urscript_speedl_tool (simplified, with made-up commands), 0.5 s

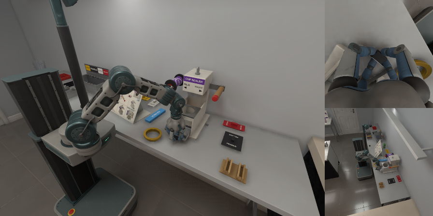R 92 606 666, 6 100 8, -86 1 51, 33, tips 0 -24 156, 20 0 157, 0 28 156, -20 0 157. Base. Camera 647, 1 52 86, 100 -2 0

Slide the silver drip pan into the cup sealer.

speedl(in_tool([-0.027, 0.000, 0.007, 0.00, 0.00, 0.00]), a=5)
rq_move(226)
set_thumb([0.000, 0.000, 0.000])
set_index([0.000, 0.000, 0.000])
set_middle([0.000, 0.000, 0.000])
set_ring([0.000, 0.000, 0.000])
set_base([0.000, 0.000, 0.000])
